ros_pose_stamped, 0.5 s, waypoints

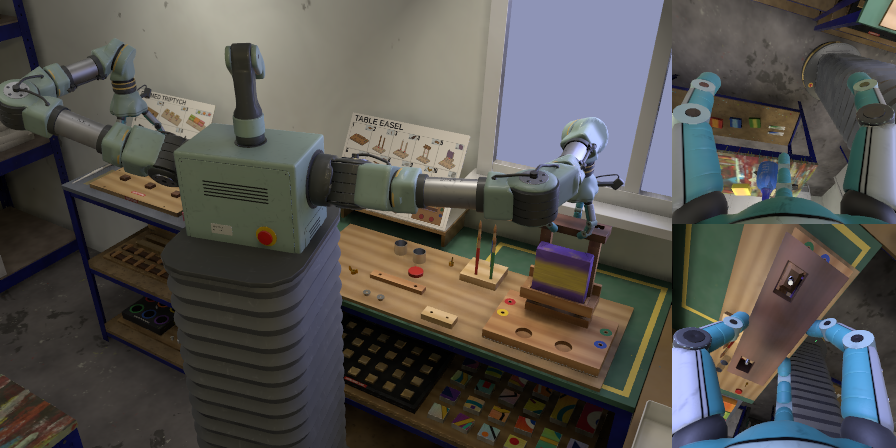R 315 -674 325, 8 -2 -100, -96 26 -8, 65, tips 0 -50 147, 29 18 146, -32 19 146. L 244 458 441, 0 0 -100, 48 -88 0, 142, tips 0 82 147, 71 -41 147, -71 -41 147. Base. Camera -1136 -600 1131, 81 29 -50, 32 -95 -3
right_pose: {position: {x: 0.3147, y: -0.6739, z: 0.3246}, orientation: {x: -0.609, y: 0.792, z: -0.032, w: 0.027}}
right_gripper: {position: 0.0653}
right_thumb: {thumb_x: 0.0000, thumb_y: -0.0504, thumb_z: 0.1468}
right_index: {index_x: 0.0288, index_y: 0.0184, index_z: 0.1456}
right_middle: {middle_x: -0.0322, middle_y: 0.0190, middle_z: 0.1457}
left_pose: {position: {x: 0.2438, y: 0.4585, z: 0.4410}, orientation: {x: 0.969, y: 0.246, z: -0.001, w: 0.001}}
left_gripper: {position: 0.1421}
left_thumb: {thumb_x: 0.0000, thumb_y: 0.0820, thumb_z: 0.1466}
left_index: {index_x: 0.0711, index_y: -0.0410, index_z: 0.1465}
left_middle: {middle_x: -0.0711, middle_y: -0.0410, middle_z: 0.1466}
base: {forward: 0.0000, left: 0.0000, turn_left: 0.000}

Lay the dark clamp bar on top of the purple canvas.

right_pose: {position: {x: 0.3146, y: -0.6736, z: 0.3169}, orientation: {x: -0.607, y: 0.793, z: -0.034, w: 0.026}}
right_gripper: {position: 0.0501}
right_thumb: {thumb_x: 0.0000, thumb_y: -0.0373, thumb_z: 0.1454}
right_index: {index_x: 0.0268, index_y: 0.0087, index_z: 0.1437}
right_middle: {middle_x: -0.0318, middle_y: 0.0116, middle_z: 0.1447}
left_pose: {position: {x: 0.2428, y: 0.4587, z: 0.4412}, orientation: {x: 0.969, y: 0.246, z: -0.001, w: 0.001}}
